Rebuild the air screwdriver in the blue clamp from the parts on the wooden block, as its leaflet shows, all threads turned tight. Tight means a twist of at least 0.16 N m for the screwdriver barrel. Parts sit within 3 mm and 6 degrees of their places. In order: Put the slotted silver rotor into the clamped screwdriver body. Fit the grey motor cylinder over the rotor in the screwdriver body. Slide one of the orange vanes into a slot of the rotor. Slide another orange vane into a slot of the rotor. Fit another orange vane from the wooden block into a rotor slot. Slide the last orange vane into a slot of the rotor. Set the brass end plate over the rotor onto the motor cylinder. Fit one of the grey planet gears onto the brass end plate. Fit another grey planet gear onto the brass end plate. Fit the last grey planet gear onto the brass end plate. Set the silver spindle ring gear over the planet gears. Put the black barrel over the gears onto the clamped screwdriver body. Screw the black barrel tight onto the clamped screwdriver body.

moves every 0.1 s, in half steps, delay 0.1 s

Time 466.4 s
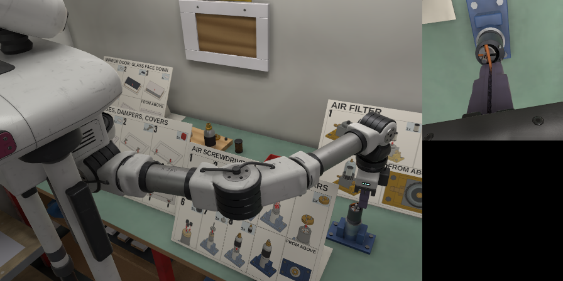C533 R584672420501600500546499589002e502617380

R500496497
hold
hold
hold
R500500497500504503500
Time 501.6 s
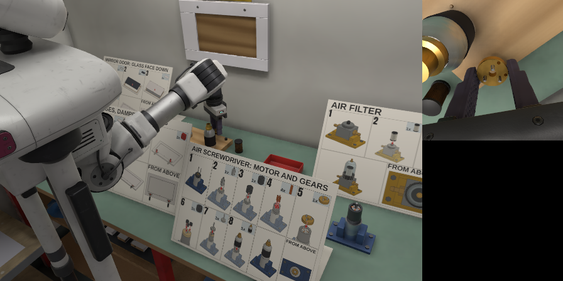C533 R491690557500600500457500590034e486598474

R557418452499524501500e536478435
R559422449499524501500e531480435
R562426446500524500500e527478437
R568450434500524500500e529488431
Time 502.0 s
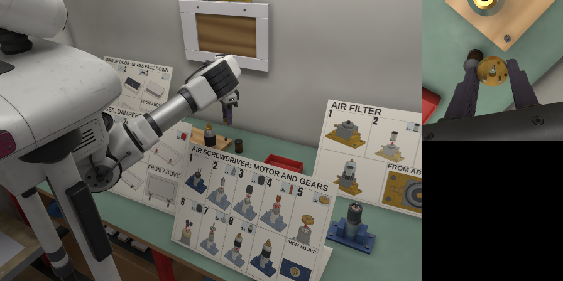C533 R503673546500600500473500596034e495594460

R571472424499524501500e532498428
R574492419499524501500e529502426
R576496417500524500500
R574498416499524499500e521504429
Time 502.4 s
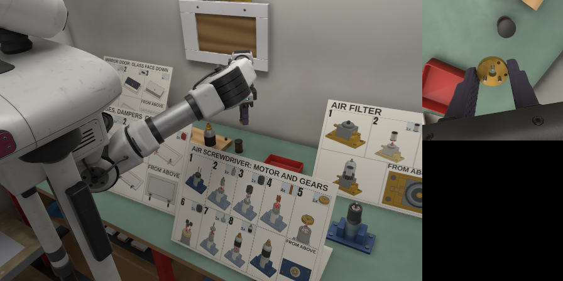C533 R518668531500600500490500600034e501593445

R574496416499524499500e521514429
R574500416500524500500
R573498415500524500500
R570498412499524501500
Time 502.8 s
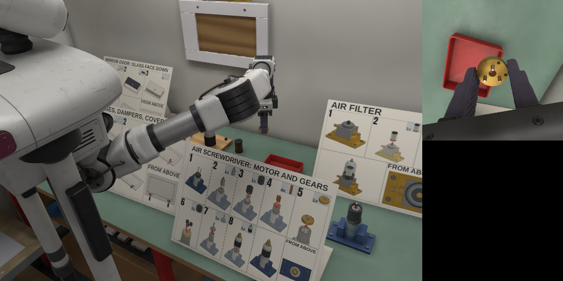C533 R534667513500600500508500600034e505594430

R565498410500524500500
R564500409500524500500
R563498408499524499500
R560496405497524500500
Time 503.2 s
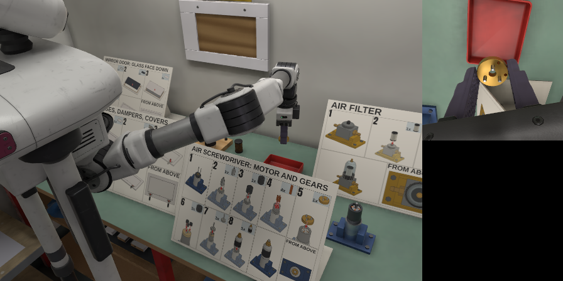C533 R548667494500600500525500597034e506594417

R557498402500524500500
R552498401500524500500e491494445
R551498400500524500500e489492448
R548496400500522500500
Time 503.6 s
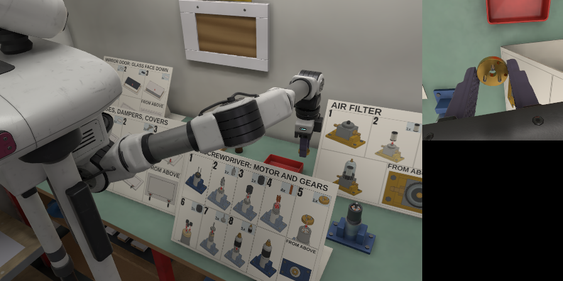C533 R559666473500600500542500591034e505594405

R548498400500522500500
R547498398500524500500
R545498397499524499500
R541498396499524499500
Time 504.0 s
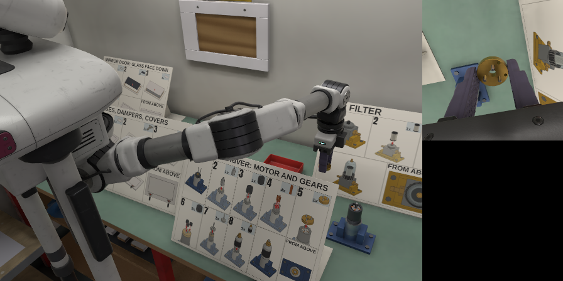C533 R569666452500600500557500582034e502594395

R538500396500524500500
R537504397500524500500
R534508403500522500500
R526516426500516500500
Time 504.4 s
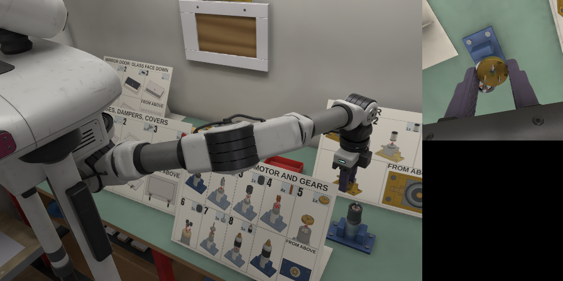C533 R577667430500600500570500572034e500595386

R516524451497510500500
R506520479497506500500
hold
hold
